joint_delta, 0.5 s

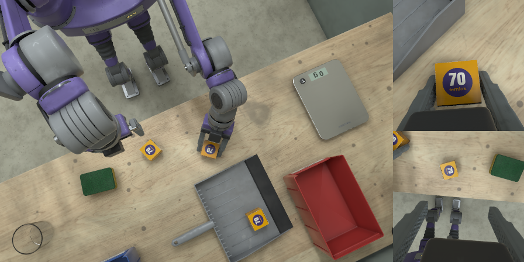R joints -11 32 49 -1 82 11, 523 -80 283, 0 0 -100, 0 -100 0, 80. L joints 1 25 108 23 61 -48, 611 109 26, 38 -33 -86, -64 -77 1, 52. Torso joints 285. Camera 653 32 972, -12 7 -99, 41 91 1

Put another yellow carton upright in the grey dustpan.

R500501500500500500500 L500500500500500500491
